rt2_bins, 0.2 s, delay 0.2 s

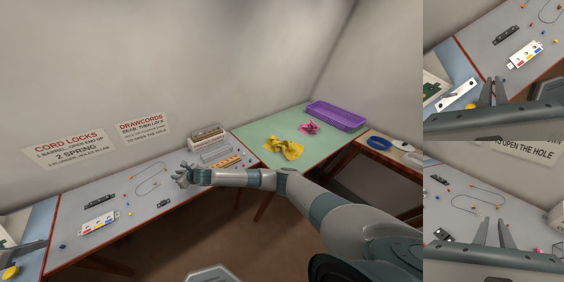R 626 88 58, 57 56 -60, 71 -71 1, 26. L 402 597 74, 44 -9 -89, -19 -98 1, 9. Base. Camera 135 -15 732, 72 -15 -67, -21 -98 0

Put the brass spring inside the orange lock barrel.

0 124 127 127 110 141 137 203 128 128 128 128 128 128 238 128 128 128
